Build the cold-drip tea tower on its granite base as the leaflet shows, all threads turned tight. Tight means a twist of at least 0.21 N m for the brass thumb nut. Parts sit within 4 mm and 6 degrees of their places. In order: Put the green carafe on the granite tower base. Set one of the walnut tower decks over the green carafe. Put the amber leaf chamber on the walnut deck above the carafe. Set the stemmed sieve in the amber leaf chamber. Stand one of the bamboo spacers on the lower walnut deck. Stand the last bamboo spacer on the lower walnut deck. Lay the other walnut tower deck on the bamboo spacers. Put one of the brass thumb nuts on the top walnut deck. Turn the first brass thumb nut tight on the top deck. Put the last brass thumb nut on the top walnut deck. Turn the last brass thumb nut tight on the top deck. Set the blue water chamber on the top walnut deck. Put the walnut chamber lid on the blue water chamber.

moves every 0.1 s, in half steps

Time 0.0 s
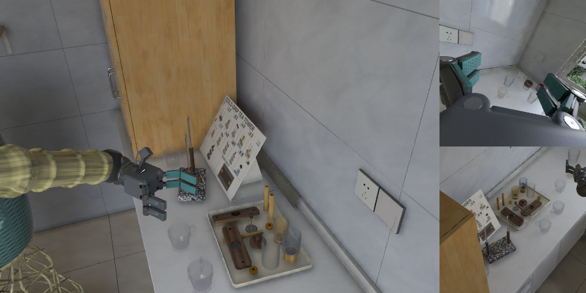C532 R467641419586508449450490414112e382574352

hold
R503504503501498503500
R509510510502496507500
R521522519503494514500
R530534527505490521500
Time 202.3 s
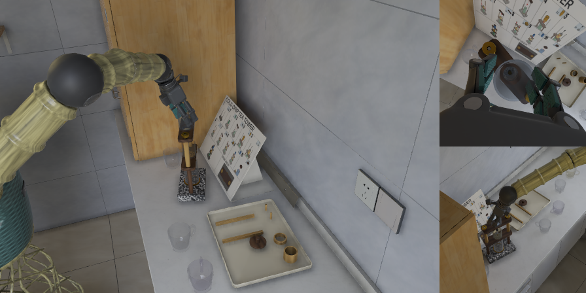C532 R456661563530593520556500417070e414573439

R483446489
R477428482
R477418470
R485424456500502500494
R511464438500506500500
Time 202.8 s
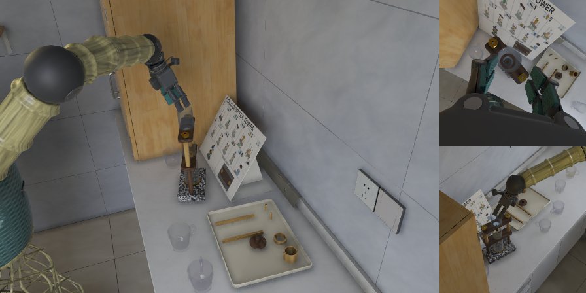C532 R452642554531593520555500416064e408566429

R536508424499510502495
R551536419499510502500
R552544421499510502496
R549546423498510499500
R548546424498508499497
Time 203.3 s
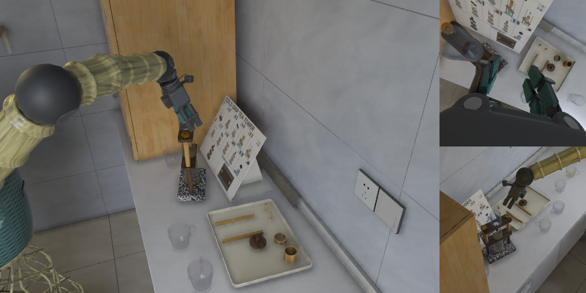C532 R465652533532593517547500412054e411569413

R551548423500508500500
R552548421500510500496
R551546423498510499500
R550546425497510501496
R550548425499510502500
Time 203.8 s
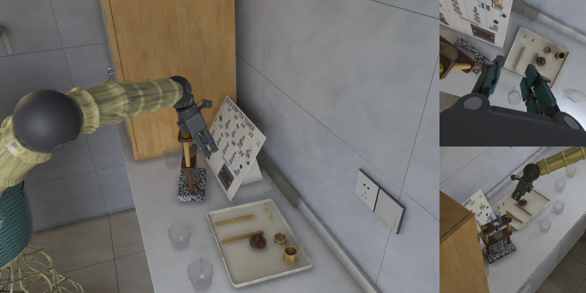C532 R479666511532594514539500408045e414576399

R551546423500510500496
R551546423500508500500
R550550425498508499496e506524464
R551554430498510499500
R550558436500510500496
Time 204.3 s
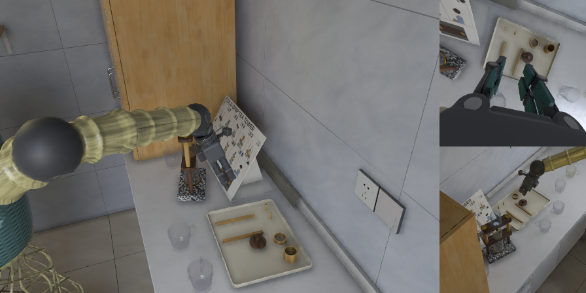C532 R493680491533594511531500405034e416584388

R550566442500508500500
R550574449500506500500
R550580459498506499500
R548582469
R545588479501504498500
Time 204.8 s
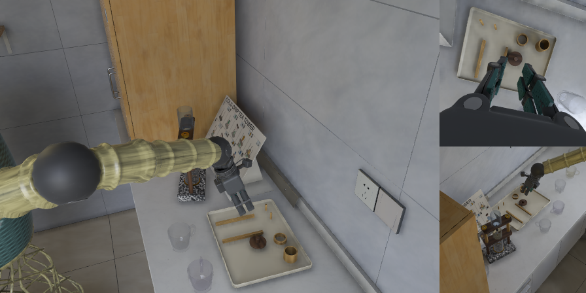C532 R507702479533594509526500403033e422596385

R541590488
R536586497
R529576503
R519554505
R513534505
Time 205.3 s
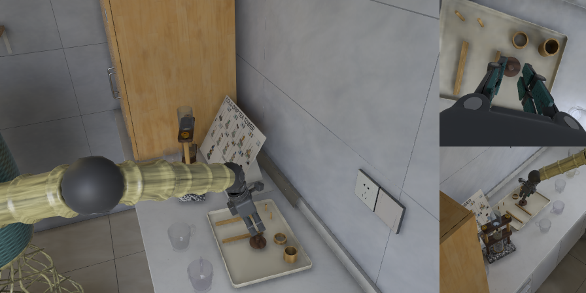C532 R516722478533594509525501403033e430608391

R505516504
hold
hold
hold
hold
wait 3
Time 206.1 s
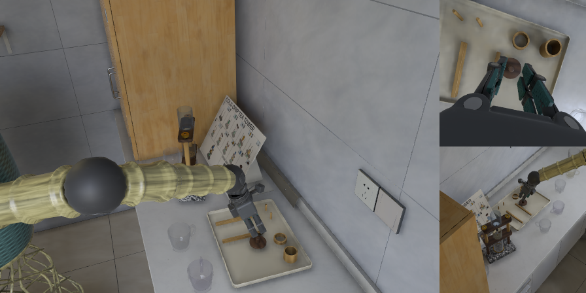C532 R516723478534594509525501403033e431609392

R505512504
R509528504
R513542505
R515546506
R514538503
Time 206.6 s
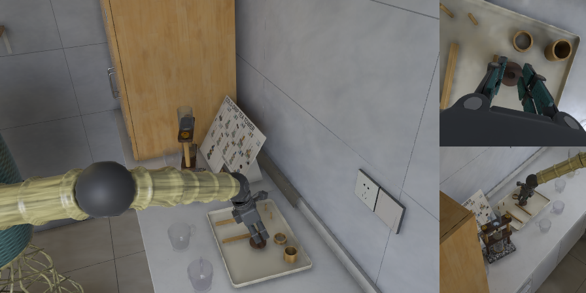C532 R519732479533594509525500403033e434614395

R509526504
R503512503
hold
hold
R500498500500502500476
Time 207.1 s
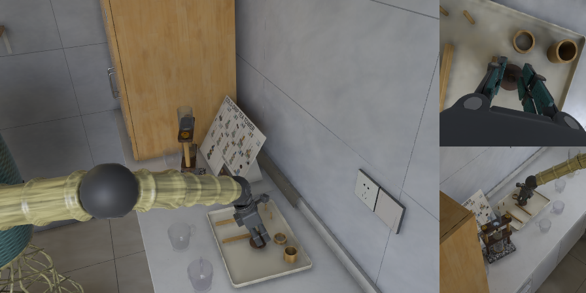C532 R520735479534594509525501403033e435616397

hold
hold
hold
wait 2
R497486501
R497468501
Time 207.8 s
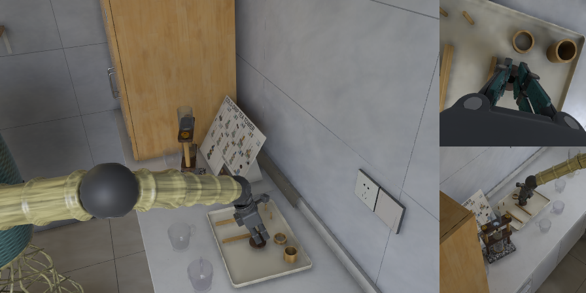C532 R520735479534594509524501403015e434615397

R499442502
R497424501
R495408507497498501500
R491400513
R486398520500498500500
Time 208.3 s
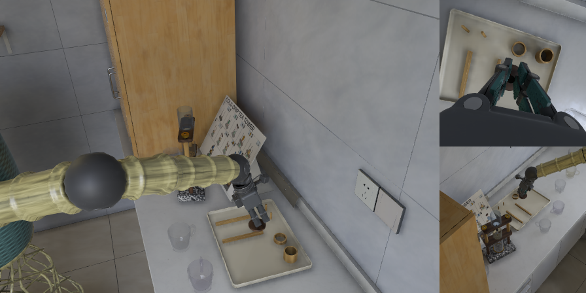C532 R519713481533594509525500403015e430606393

R479400526500496500500
R474404533
R470410540499496502500
R464418548499494502500
R461420558500492500500
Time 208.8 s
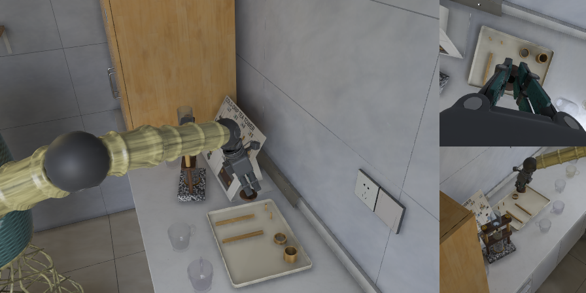C532 R512687490533594510529500404015e424594394

R455428560500492500500
R451434565500494500500
R450442569500492500500
R448446574500492500500
R446448573500492500500
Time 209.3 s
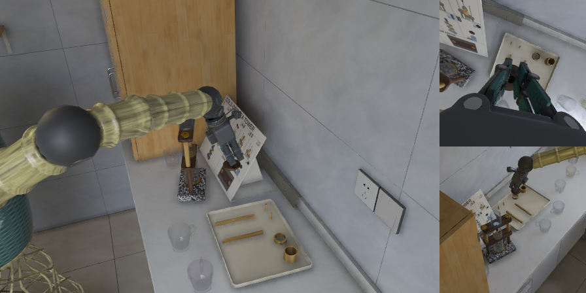C532 R500671506532594512535500406015e420584402

R446448573500492500500
R447448572499490502500
R447450572501490503500
R446450573502492501500
R446450573500492500500
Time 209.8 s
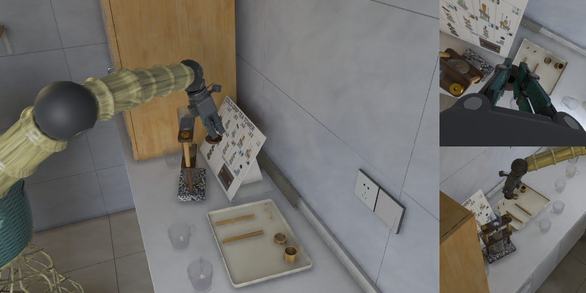C532 R484656528531594515543500410015e417577413

R446450573500492500500
R446450573500492500500
R446450573500490500500
R446448573500490500500
R446448573500492500500
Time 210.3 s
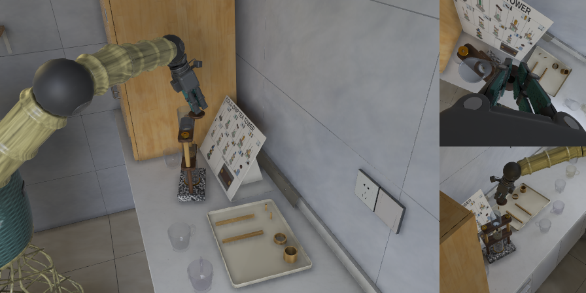C532 R469642549529594517551500414015e413570427

R447456572500492500500e478478552
R454480564502492501500
R463508552502494501500
R480526531
R492530510
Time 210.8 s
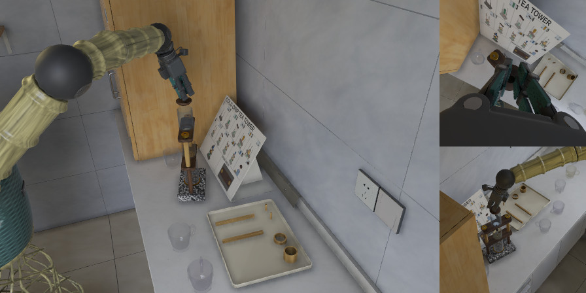C532 R459638564528594519555500417015e410568438

R498518499
hold
R500500500
hold
hold
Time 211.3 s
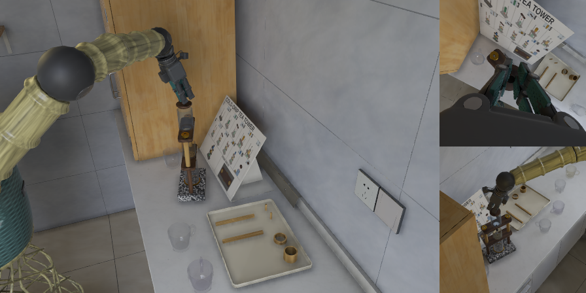C532 R458641564528594519555501417015e411569438

R500504500
R499508502
R499510502
R499510502
R500510500501500498500
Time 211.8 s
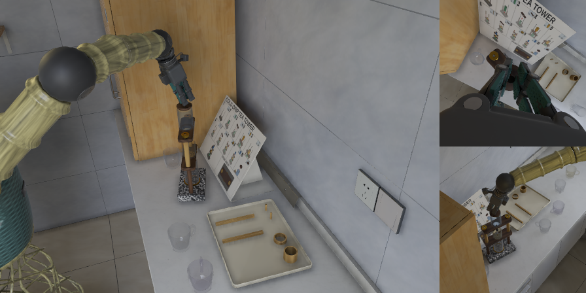C532 R458643564528594519555500417015e411569439

R500510500
R500510500
R500508500
R500504500
hold
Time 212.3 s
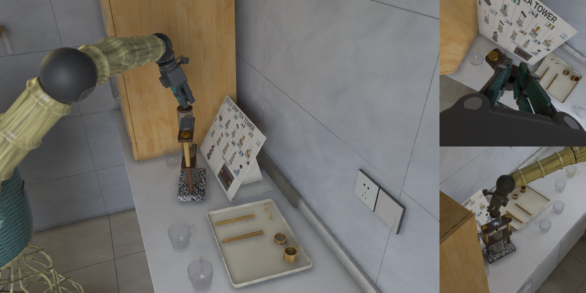C532 R458646564529594520555500417015e411570439

hold
R500500500500500500513
hold
hold
hold
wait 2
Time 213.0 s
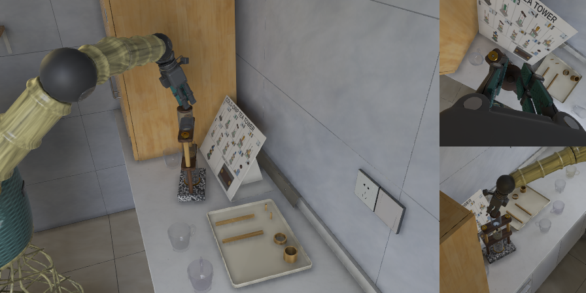C532 R459646564529594520555500417028e411570439

R494488498
R491476496
R479460494
R466450493500500500511
R447450499
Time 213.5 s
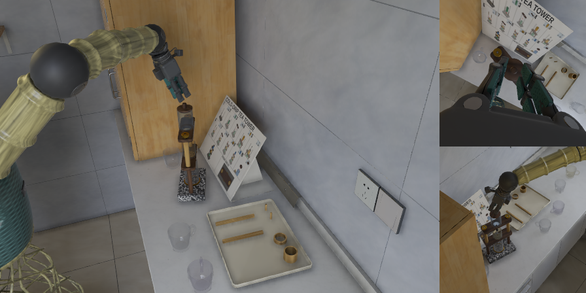C532 R454638563529594520555500417029e408566436

R432456504500500500516
R429464505
R438472506499500502503
R455482504
R471490504
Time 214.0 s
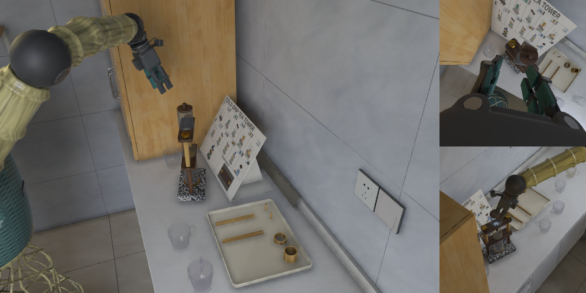C532 R438629564529594520555500417048e401559435

R486496503
hold
hold
R500500500
hold
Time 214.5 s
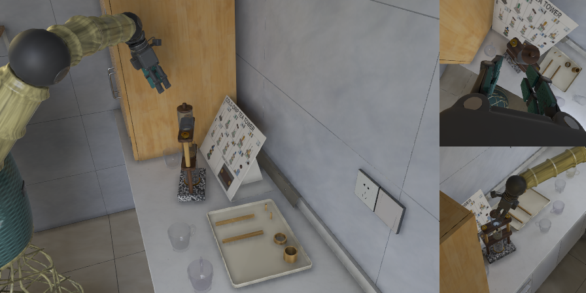C532 R436628564528594520555501417048e401558435

hold
hold
hold
hold
hold
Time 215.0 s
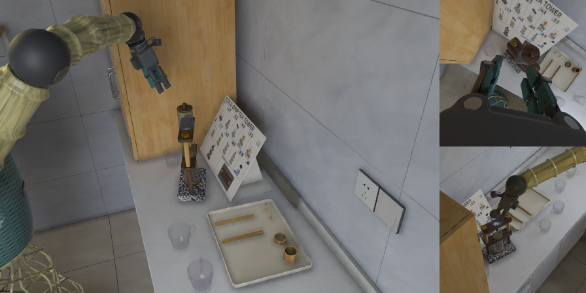C532 R436628564528594520555501417048e401558435

done
